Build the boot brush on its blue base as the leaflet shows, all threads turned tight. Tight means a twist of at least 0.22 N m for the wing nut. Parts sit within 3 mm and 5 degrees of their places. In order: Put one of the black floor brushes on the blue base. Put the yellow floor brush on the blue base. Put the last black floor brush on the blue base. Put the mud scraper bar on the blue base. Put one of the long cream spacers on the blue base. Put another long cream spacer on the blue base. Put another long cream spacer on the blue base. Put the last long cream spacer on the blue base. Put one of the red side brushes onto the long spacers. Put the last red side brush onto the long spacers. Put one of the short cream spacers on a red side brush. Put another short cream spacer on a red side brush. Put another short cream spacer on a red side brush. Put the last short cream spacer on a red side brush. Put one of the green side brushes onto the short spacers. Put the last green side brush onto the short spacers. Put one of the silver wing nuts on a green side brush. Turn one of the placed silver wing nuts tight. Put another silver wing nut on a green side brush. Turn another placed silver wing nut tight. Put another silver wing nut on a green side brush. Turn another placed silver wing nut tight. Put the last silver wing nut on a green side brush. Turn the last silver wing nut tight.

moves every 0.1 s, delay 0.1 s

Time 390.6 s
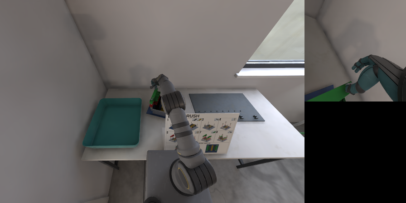C549 R504651424497599516466484593044t509508605i520564605m506564605e522583319 E500550

R500500517500496500500t507506500
R506500516501496499500t505508500
R512500513501496499500t502510500
R515499509501497499500t499510500
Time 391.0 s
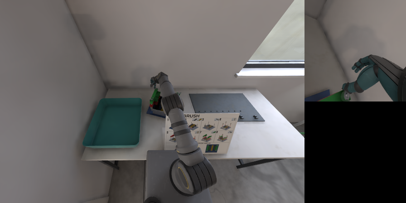C549 R505651429497599516462484591042t517509605i520564605m506564605e524589322 E500550

R518499504501497499500t497508499
R518499498501496499500t495506499
R517500492500496499500t494503499
R514500487500496499500t493499500
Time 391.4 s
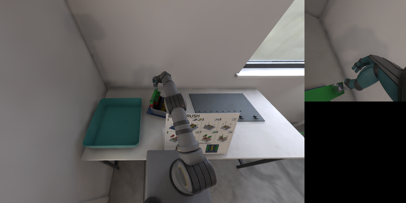C549 R510651429497599516457484589031t518520604i520564605m506564605e527590324 E500550

R507500483500496499500t493496500
R501500482500496500500t495493501
R496500485t497492501
R494499489t500492501
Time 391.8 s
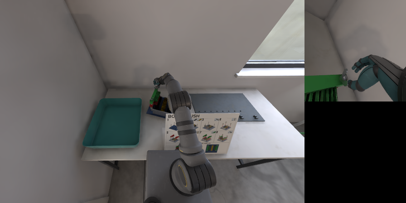C549 R511651424497599516453484587031t509520604i520564605m506564605e530583321 E500550

R495499494t502493501
Rt503494501
Rt504495501
Rt505497500
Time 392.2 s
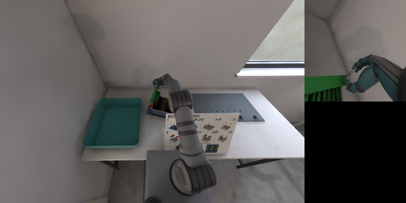C549 R510651422497599516452485587038t508513604i520564605m506564605e529580320 E500550

Rt506498500
Rt507500500
R499499500500495499500
R498500499501483497500t506501500
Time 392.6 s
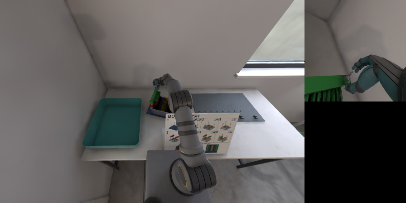C549 R510651422497599516451485586040t511511604i520564605m506564605e530580320 E500550

R497501498501472496500t506502500
R497501497502467495500
R496500495503466495500t504503500
R496500493506466495500
